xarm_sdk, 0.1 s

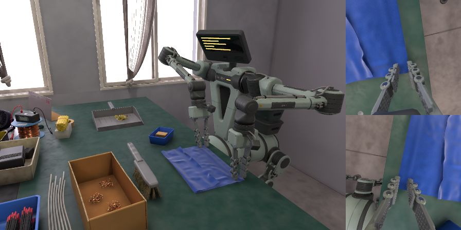R 405 272 783, 2 31 -95, 100 -4 1, 20. L 414 529 781, 0 0 -100, -100 2 0, 22. Camera 928 1109 1244, -39 -86 -32, -91 41 0
right.set_servo_cartesian([404.7, 272.0, 782.9, 179.7, -18.2, 87.8])
right.set_gripper_position(149)
left.set_servo_cartesian([414.3, 528.5, 780.9, 179.9, 0.0, -91.0])
left.set_gripper_position(164)

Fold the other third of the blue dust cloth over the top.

right.set_servo_cartesian([404.7, 272.3, 780.0, 180.0, -18.2, 87.8])
right.set_gripper_position(139)
left.set_servo_cartesian([414.3, 528.5, 777.0, 179.6, -0.2, -91.1])
left.set_gripper_position(138)
